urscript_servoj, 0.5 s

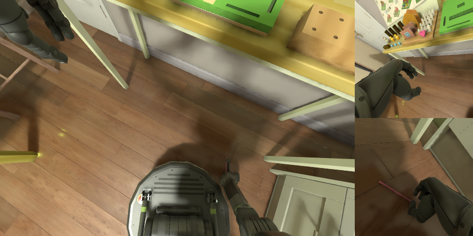R joints 12 4 -1 42 134 37 -43, 181 -340 23, 1 13 -99, -8 -99 -13, 5, tips 18 32 107, 18 61 108, 6 44 74, -10 40 66, -22 39 60. L joints 134 51 -60 132 86 -115 87, 478 196 824, 0 0 -100, -98 -21 0, 32, tips 15 -23 124, 24 -70 125, 7 -70 125, -10 -40 66, -21 -39 59. Torso joints 9. Base. Camera 313 2 985, 26 2 -96, 2 -100 -1
servoj([0.2119, 0.0777, -0.0237, 0.7281, 2.3468, 0.6384, -0.7418]) # right
rq_move(241) # right
set_thumb([0.018, 0.032, 0.107]) # right
set_index([0.018, 0.061, 0.108]) # right
set_middle([0.006, 0.044, 0.074]) # right
set_ring([-0.010, 0.040, 0.066]) # right
set_little([-0.022, 0.039, 0.060]) # right
servoj([2.3459, 0.8861, -1.0506, 2.3101, 1.5018, -2.0106, 1.5168]) # left
rq_move(171) # left
set_thumb([0.015, -0.023, 0.124]) # left
set_index([0.024, -0.070, 0.125]) # left
set_middle([0.007, -0.070, 0.125]) # left
set_ring([-0.010, -0.040, 0.066]) # left
set_little([-0.021, -0.039, 0.059]) # left
set_torso([0.009])
set_base([0.000, 0.000, 0.0000])

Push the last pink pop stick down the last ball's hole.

servoj([0.3324, 0.0741, -0.0570, 0.4790, 2.2038, 0.5735, -0.5471]) # right
rq_move(240) # right
set_little([-0.021, 0.039, 0.060]) # right
set_thumb([0.015, -0.024, 0.124]) # left
set_index([0.024, -0.071, 0.125]) # left
set_ring([-0.010, -0.041, 0.065]) # left
set_base([0.000, 0.000, 0.0003])
